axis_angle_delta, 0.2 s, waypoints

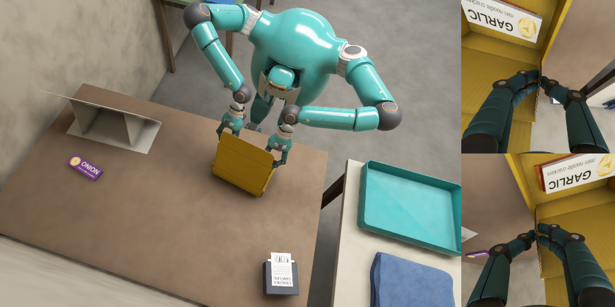R 514 -83 186, 45 -5 -89, 23 97 6, 0, tips 0 -8 144, 12 5 146, -12 6 146. L 516 128 189, 46 3 -89, -20 98 -7, 0, tips 0 8 145, 12 -5 146, -12 -6 146. Base. Camera 1024 154 1146, -44 -18 -88, -46 89 5

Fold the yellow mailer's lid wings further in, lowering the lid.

right position: -0.6 0.1 -0.7; rotation: 0.19 -0.93 -0.31 3.2; thumb: 0.0 2.6 -1.6; index: 0.0 -1.8 -1.0; middle: 0.0 -2.1 -1.1
left position: -0.6 0.0 -0.8; rotation: -0.12 -0.89 0.44 3.4; thumb: 0.0 -2.7 -1.8; index: 0.0 2.2 -1.2; middle: 0.0 2.2 -1.2
